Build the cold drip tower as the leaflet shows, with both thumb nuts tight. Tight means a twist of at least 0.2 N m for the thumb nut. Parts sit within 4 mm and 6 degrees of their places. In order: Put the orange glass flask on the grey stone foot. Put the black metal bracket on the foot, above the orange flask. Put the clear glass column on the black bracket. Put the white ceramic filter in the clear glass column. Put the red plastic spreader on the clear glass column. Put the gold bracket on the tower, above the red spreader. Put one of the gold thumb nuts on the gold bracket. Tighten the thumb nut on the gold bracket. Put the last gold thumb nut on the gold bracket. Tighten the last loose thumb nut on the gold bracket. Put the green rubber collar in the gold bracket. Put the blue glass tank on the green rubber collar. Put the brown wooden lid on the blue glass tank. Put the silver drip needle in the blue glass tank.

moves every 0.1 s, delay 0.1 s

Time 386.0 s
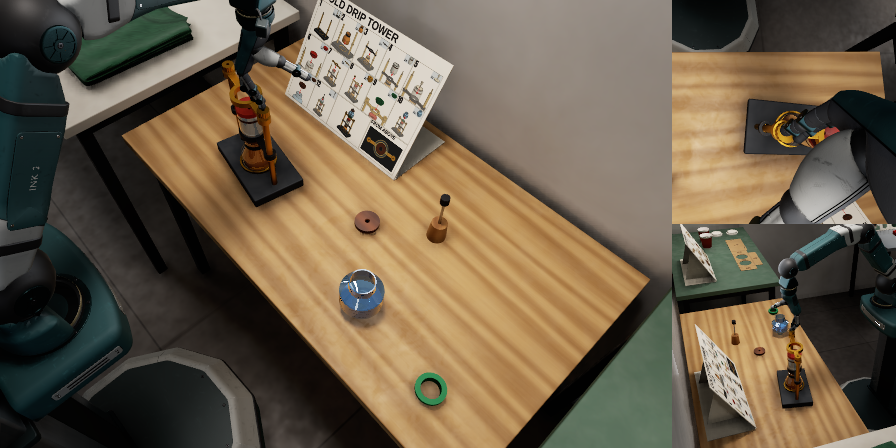C556 R474662441560580501420560499096t515487623i524602626m506606625e416584372

R495501513500449500500
R495504509500462500500
R497506506500478500500
R499508503500491500500
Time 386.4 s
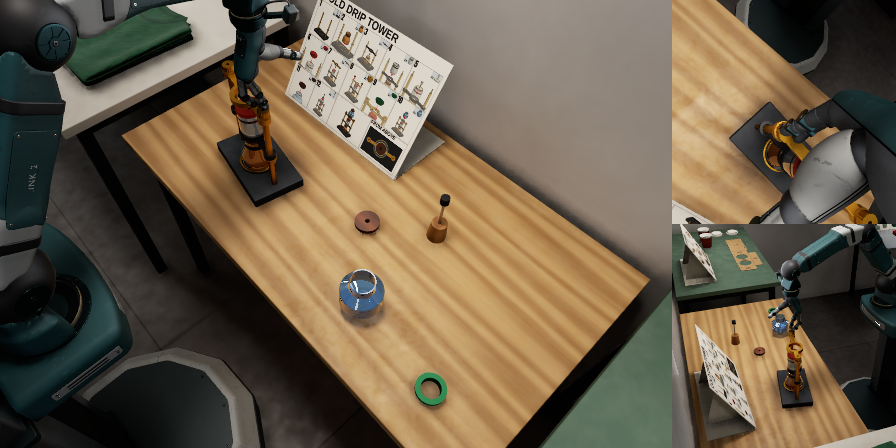C556 R471664447546580538438560449096t515487623i524602626m506606625e415584372

R502507497500513500500
R506505490500539500500
R508504487500555500500m500503500
R505503485500560499500m501504500
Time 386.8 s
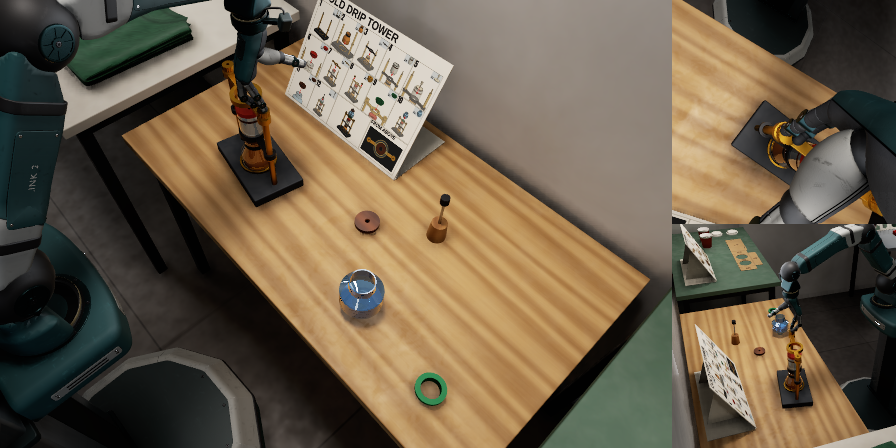C556 R472665444556580521425560471096t515487623i524602626m506603625e415585373

R501503484501560499500m501505500
R497504483501560499500
R494504484500560500500m500506500
R492504486500559500500m501507500
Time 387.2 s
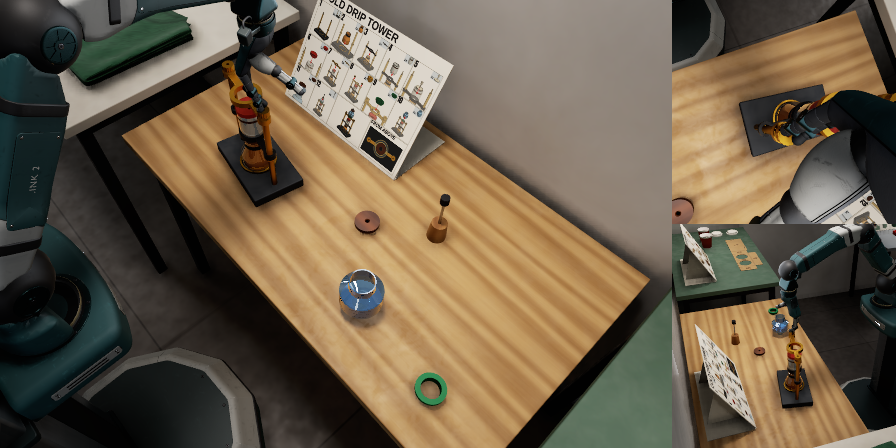C556 R472665435552580470431560541096t515487623i524602626m506603625e416585372

R489504489500559500500m501508500
R486504492499560501500m501508500
R484504495499560501500m501509499
R483504498499560501500
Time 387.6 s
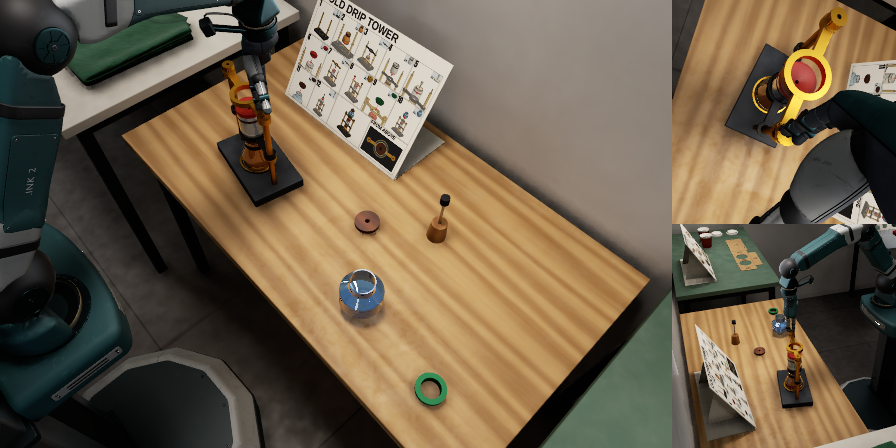C556 R465665431510580441488560579096t515487623i524602626m506604626e416583370

R483504502499560501500m502510499
R485505505499560501500
R486505509499560502500
R488505512498560502500
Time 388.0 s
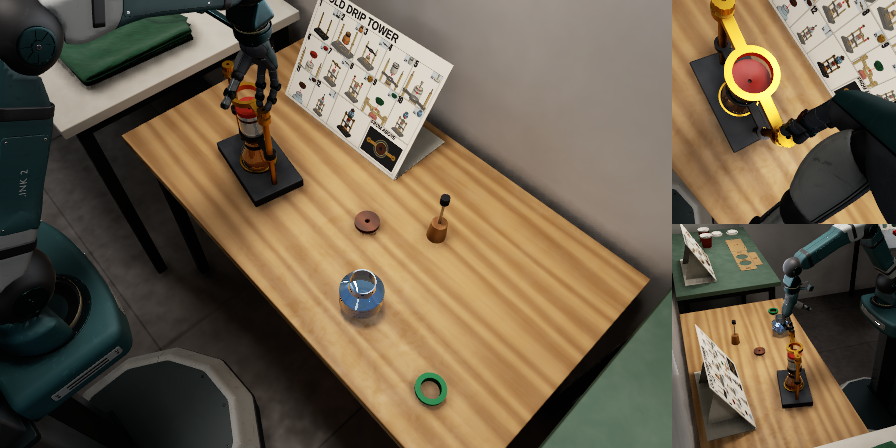C556 R456665433461581457554558561096t515487623i524602625m506606625e414581367

R491505514498559502500m503508499
R494506515498559502500
R497506516499559502500
R501507517499559501500m504506499
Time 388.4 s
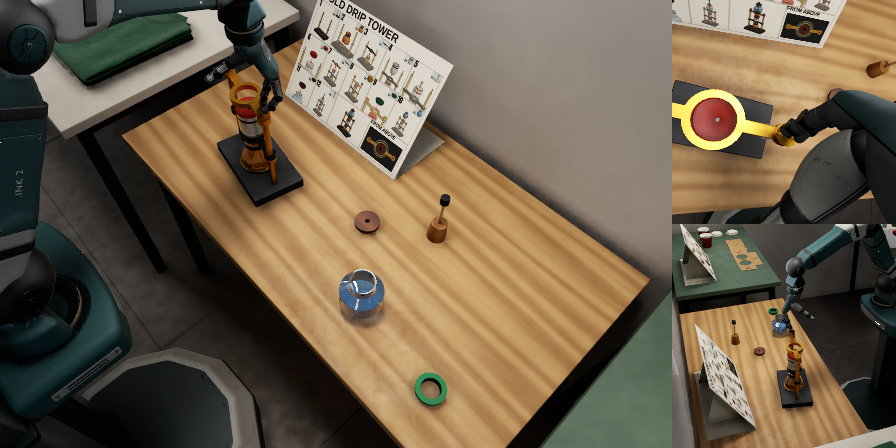C556 R453664441441580504580560497096t515487623i524602625m505608625e412580367

R505507516499559501500m504506500
R508507515499559501500m504505500
R511507514499560501500
R514507511500560500500
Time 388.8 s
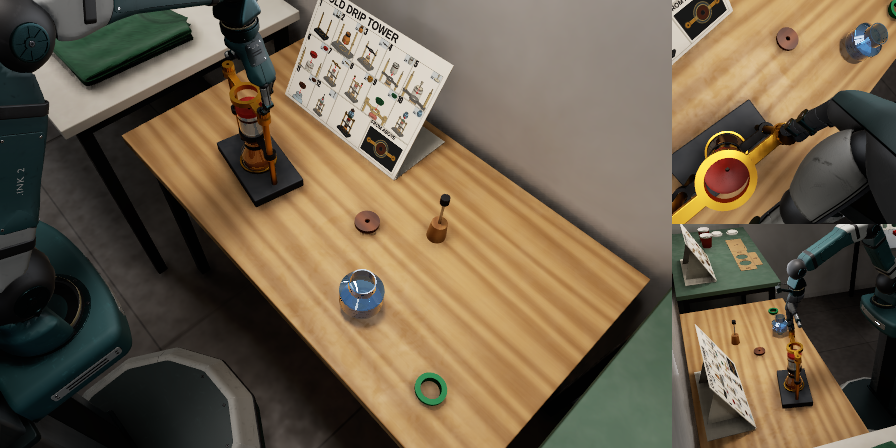C556 R457664448464580548548560436096t515487623i524602625m507608625e412581368

R515507508500559499500m502504500
R516507503501559499500
R513507501501544499500
R507506501501521499500m501504500
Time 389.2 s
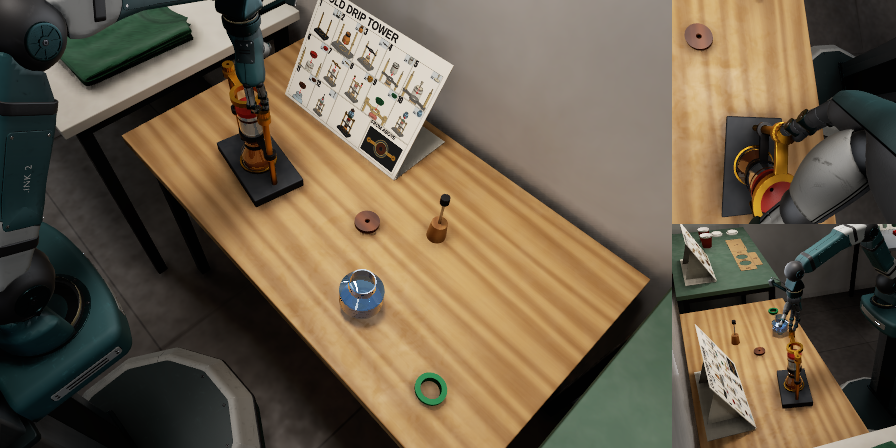C556 R465665450512581558483559421096t515487623i524602625m508607625e413583371

R504506502
Rm500504500
hold
hold
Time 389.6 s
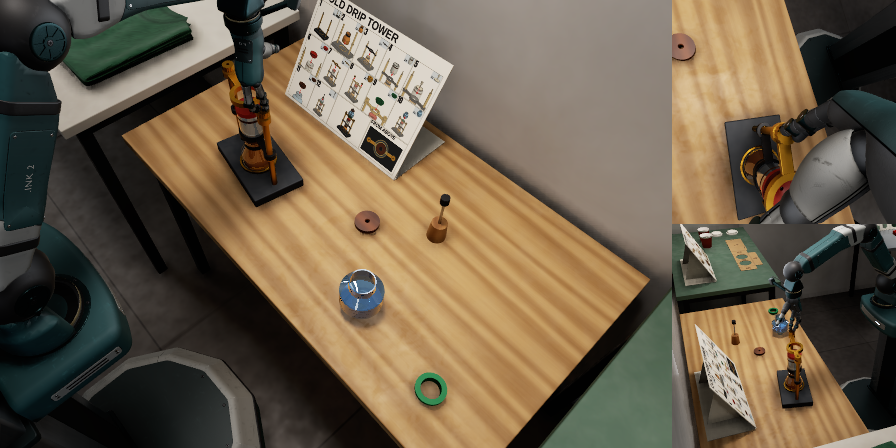C556 R466665450518581556475558423096t515487623i524602625m507607625e414583372

hold
R501501502
R501496502502498499500m500505500
R498495502502489499500m500504500
R494495501502477499500m499500500
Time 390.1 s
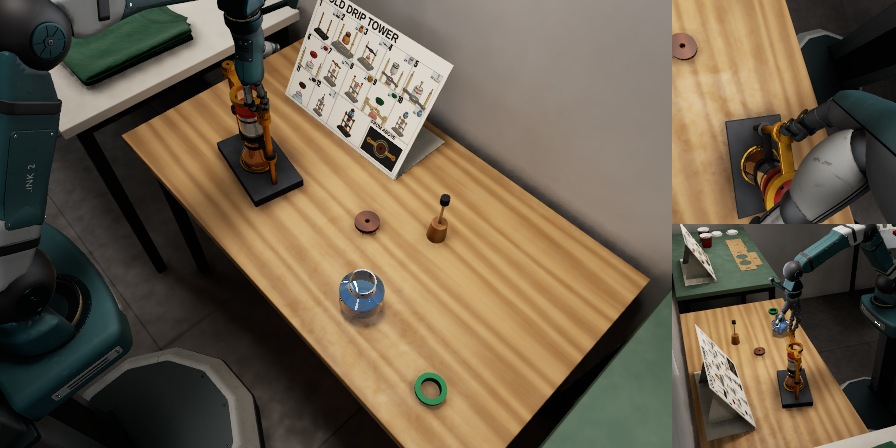C556 R466664451517581556476559423096t515487623i524602625m507609625e414583372

R489497501501461500500m499496500
R486499499500448500500
R485500496500442500500m500497500
R486500491501441500500
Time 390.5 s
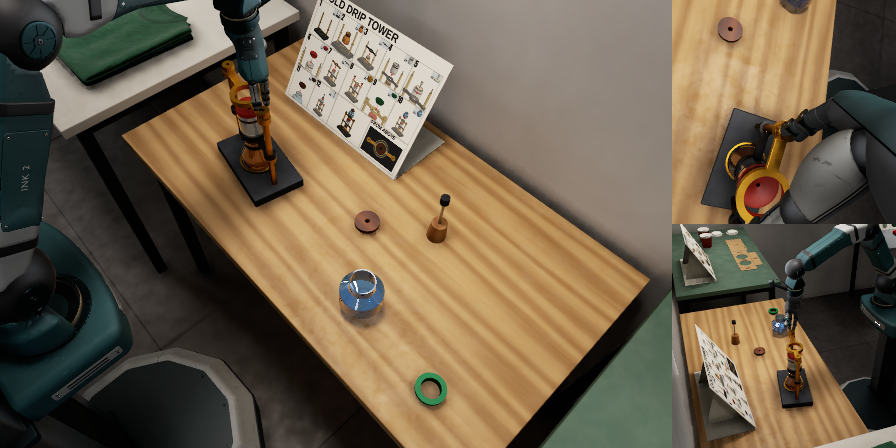C556 R460663451485580558520560422096t515487623i524602625m506608625e412581370

R488500489501441500500
R490500487500441500500
R493500485500441500500
R497500483500441500500
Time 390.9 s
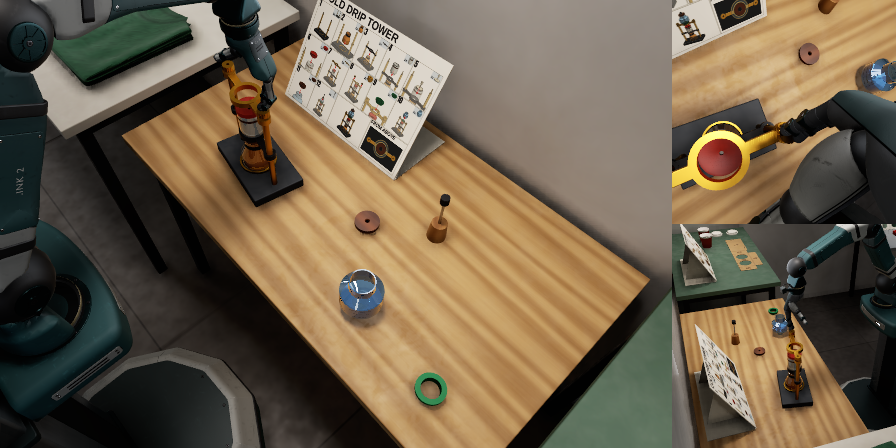C556 R453663445445580525573560467096t515487623i524602625m507607625e412580367

R501500483500442500500
R505500484500442500500
R508501486500441500500
R510501488500441500500
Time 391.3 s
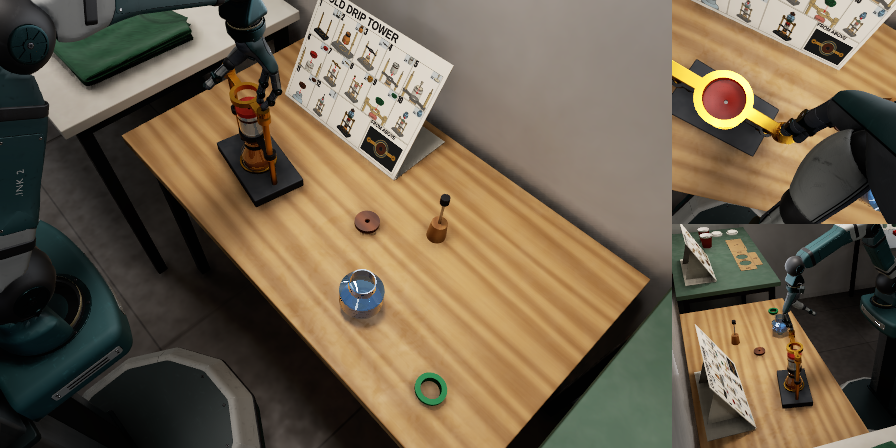C556 R454663436446580473572560536096t515487623i524602625m507607625e413580366

R513500490499441500500
R515499493499441500500
R517500497500441500500
R517501500500441500500
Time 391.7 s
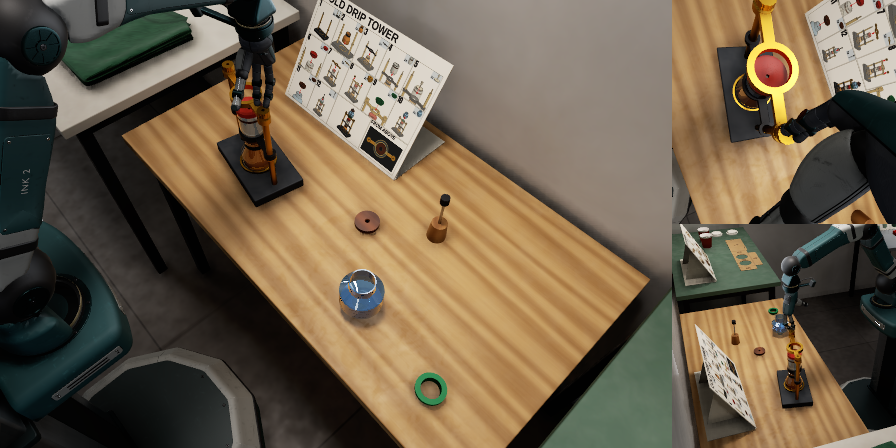C556 R461663430487580441517560578096t515487623i524602625m507607625e415582368

R516500504500441500500
R514500507500442500500
R512500510500441500500
R510500513500441500500
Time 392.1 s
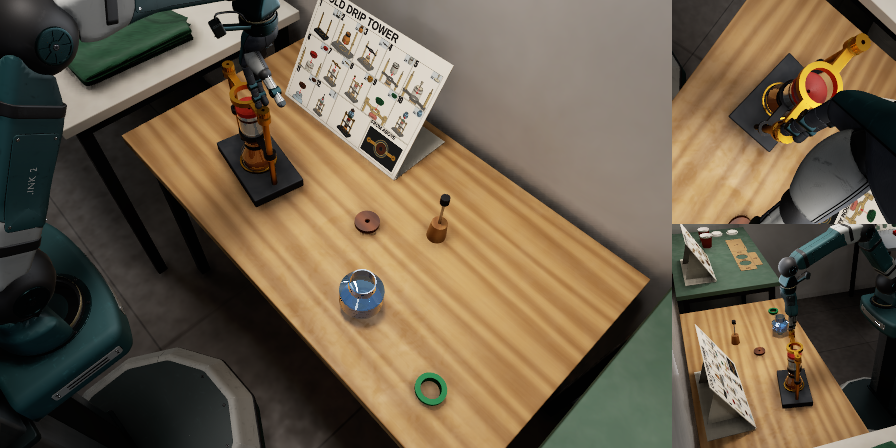C556 R469663432538580453450560563096t515487623i524602625m507607625e416584371

R507499515500441500500
R503500516500441500500
R499500516500442500500
R496501515500444500500
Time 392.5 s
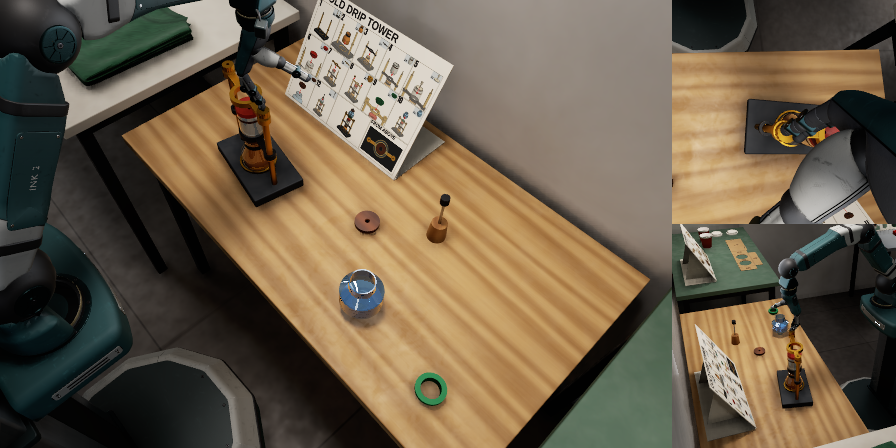C556 R473663440560580500420560500096t515487623i524602625m507607625e416584372

R495502512500454500500
R496504508500468500500
R497507504500483500500
R500508500500499500500
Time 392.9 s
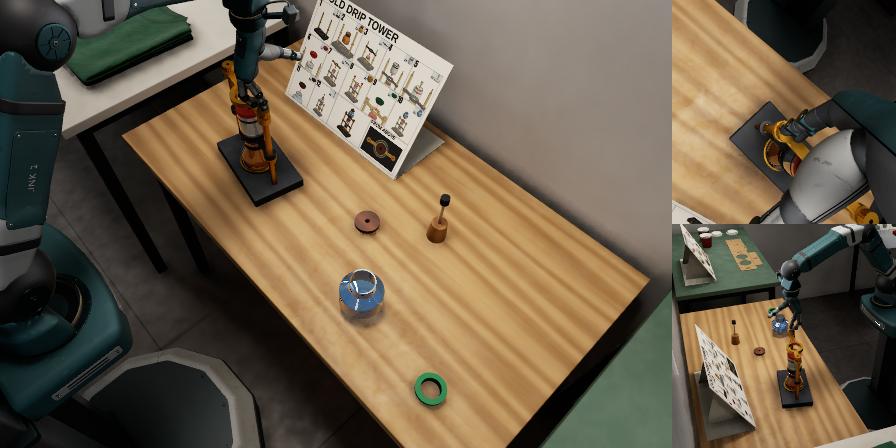C556 R471664447547580538438560449096t515487623i524602625m507607625e415584372

R504506494500524500500
R507505489500547500500
R507504486500557500500m500504500
R504504485500560499500
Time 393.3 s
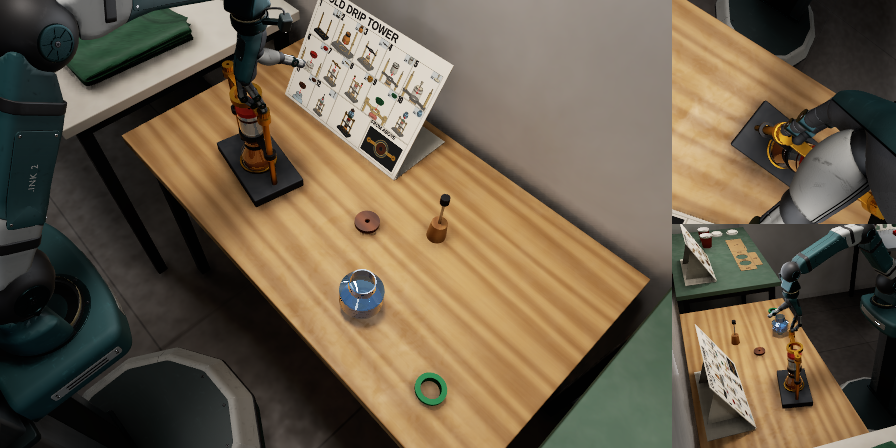C556 R472665444556580522426560470096t515487623i524602625m506603625e415585373

R500504484501560499500m500505500
R496504484500560499500m500506500
R493504485500560500500m500507500
R490504488500560500500
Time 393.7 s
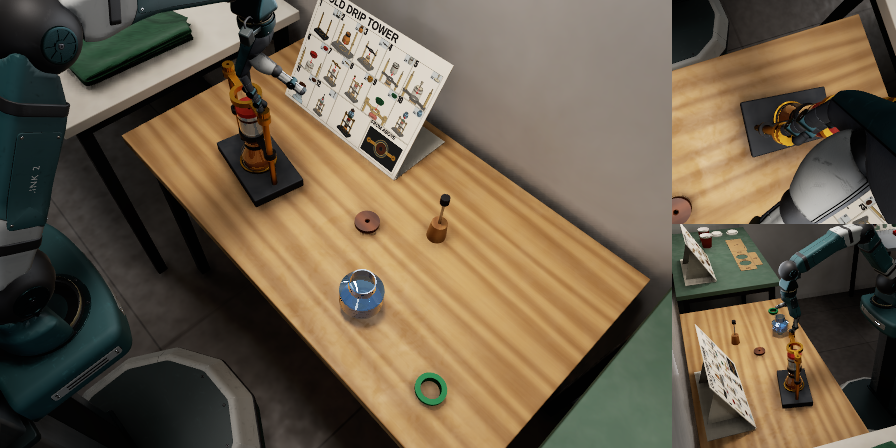C556 R472665436553580471430560538096t515487623i524602625m506603625e417585372

R487504490500560500500m500508500
R486504493499559501500m501509500
R485504496499560501500m501510499
R484505500499560501500m501510499
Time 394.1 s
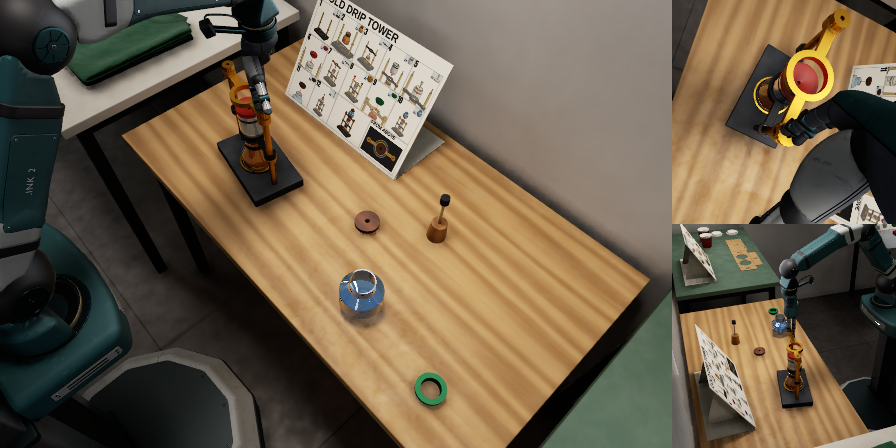C556 R465665431512580441486560579096t515487623i524602625m506603626e416583370

R484505504499560501500
R485505507499560501500m502511499
R487505510499560501500m502511498
R489505512499559502500m503512498
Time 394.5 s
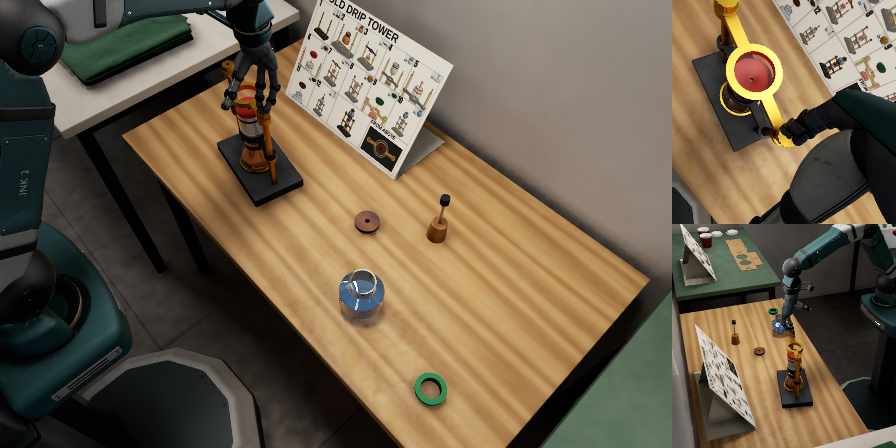C556 R457665433462581456553559562096t515487623i524602625m505604626e414581367

R492505515498559502500
R496506517498560502500m503511498
R500506518499560501500
R503506517499559501500m504510498
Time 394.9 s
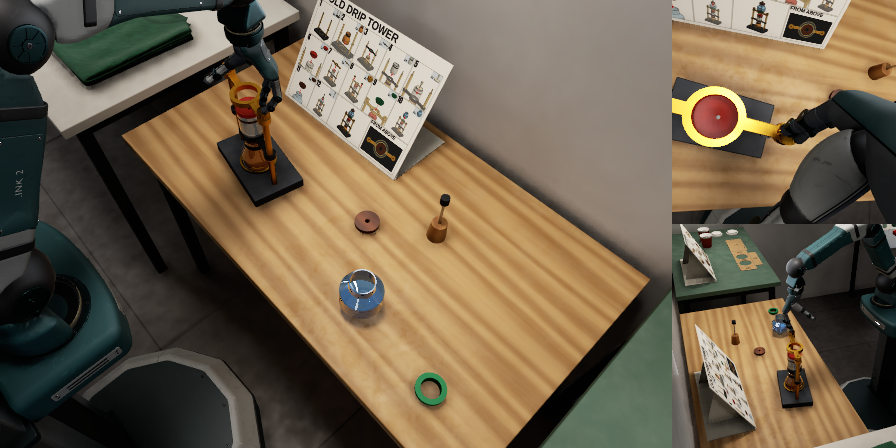C556 R453665441440580502580560499096t515487623i524602625m505606625e412580367

R507507516499559501500
R511507514499559501500m504509499
R513507512500560500500
R515507509500560500500
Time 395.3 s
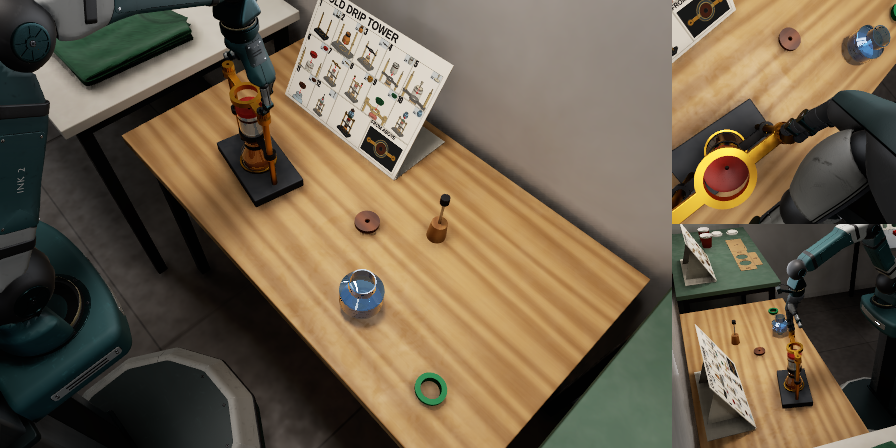C556 R457665448463580547549560437096t515487623i524603625m507607625e412581369

R516507505500559499500
R516507502501555499500m502508499
R511507501501535499500m501508499
R505507501501513499500
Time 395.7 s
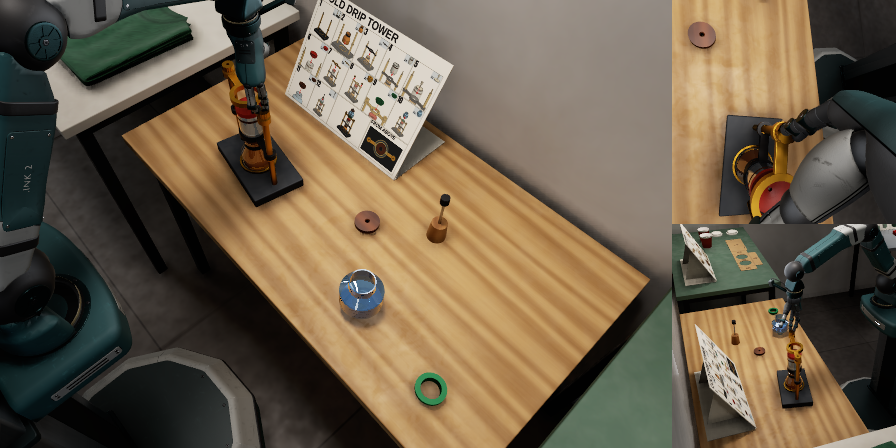C556 R465665450511581558484559421096t515487623i524603625m508607625e413583372

hold
Rm500508499
R502506501
hold
Rm500508500
hold
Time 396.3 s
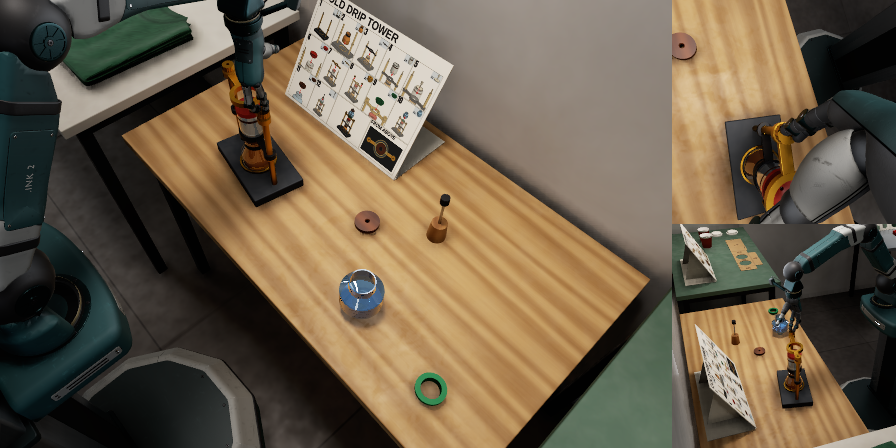C556 R466665450517581556475559423096t515487623i524603625m507607625e414583372

R501503502m500508500
R502498502
R499496502502493499500
R495496501502481499500m499505498
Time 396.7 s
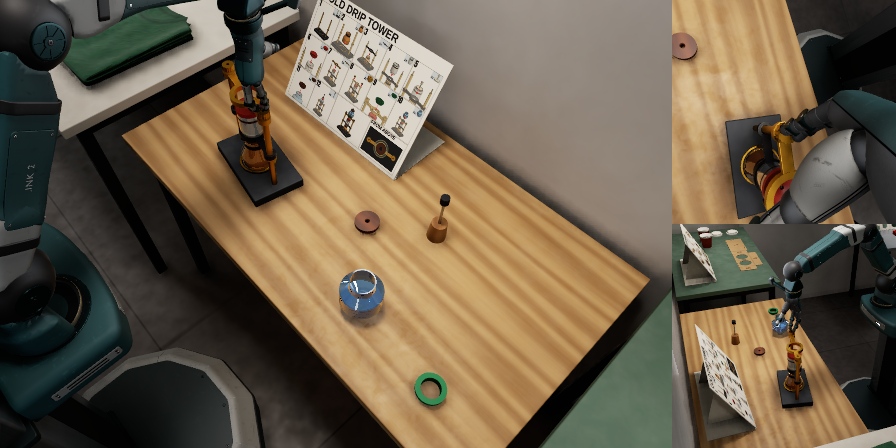C556 R466664451517581556475559423096t515487623i524603625m507609626e414583372

R490498501501465499500m499502498
R487499499501451500500m500495500
R486499497500444500500m500493501
R486500493500441500500
